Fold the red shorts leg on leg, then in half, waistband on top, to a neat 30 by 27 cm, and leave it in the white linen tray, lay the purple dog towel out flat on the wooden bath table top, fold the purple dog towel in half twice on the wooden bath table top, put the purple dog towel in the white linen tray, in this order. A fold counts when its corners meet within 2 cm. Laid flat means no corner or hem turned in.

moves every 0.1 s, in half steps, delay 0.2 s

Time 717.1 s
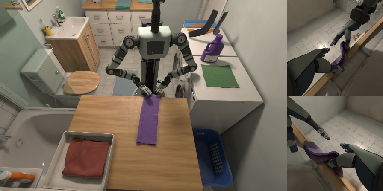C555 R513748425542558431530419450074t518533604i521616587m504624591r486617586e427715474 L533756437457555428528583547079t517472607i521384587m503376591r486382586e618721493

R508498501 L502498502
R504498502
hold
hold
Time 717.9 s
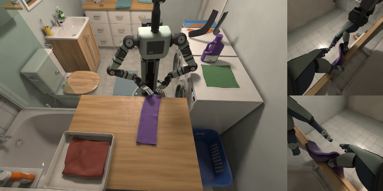C555 R515748425542558431530419450064t518533604i520607595m504614598r487609594e429716474 L533756437457555428528583547079t517472607i521384587m503376591r486382586e618721493

Ri501482508m499480507r498481507
Ri501481506m499480505r498481506
Rt500501500i501481504m499480503r499481504
Ri499481502m500480501r501481502
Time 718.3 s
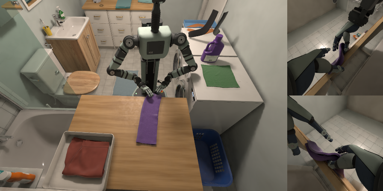C555 R515748425542558431530419450041t518534604i520586605m502590608r487586604e429716474 L533756437457555428528583547079t517472607i521384587m503376591r486382586e618721493

Rt500500501i499483501m501480499r502481500
Ri499485500m501482498r502481498
Rt500499500i499487500m501484498r502483497
Ri499487499m501486498r501488497
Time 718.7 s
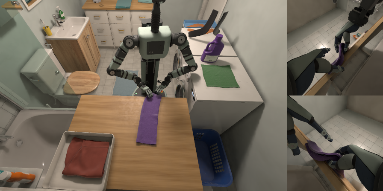C555 R515748425542558431530419450018t518534605i519564607m503565608r488562605e429716474 L533756437457555428528583547079t517472607i521384587m503376591r486382586e618721493

Rt495500500i499492498m501495498r501493498
Rt495502500i499492498m500495498r500493499
Ri500492499m500494499r500494499
Rt498504500i500494500m500495500r500494500
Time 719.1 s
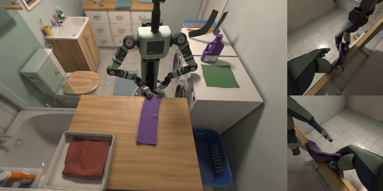C555 R515748425542558431530419450006t515534605i518552606m504554605r489549602e429716474 L533756437457555428528583547079t517472607i521384587m503376591r486382586e618721493

Ri500493500m500495500r500494500
Rt499501500i500497499m500494500r500495500
Rm500494499r500494499
Rm500493499
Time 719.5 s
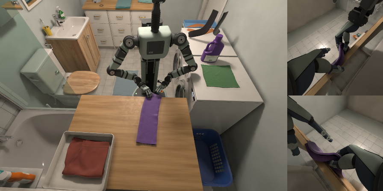C555 R515747425542558430530419450003t514534606i518550607m503549606r489543603e429716474 L533756437457555428528583547079t517472607i521384587m503376591r486382586e618721493

Rt498501499m500492499
hold
Rt499511496i499492497m501495497r501500500
Rt502528487i499483493m501491494
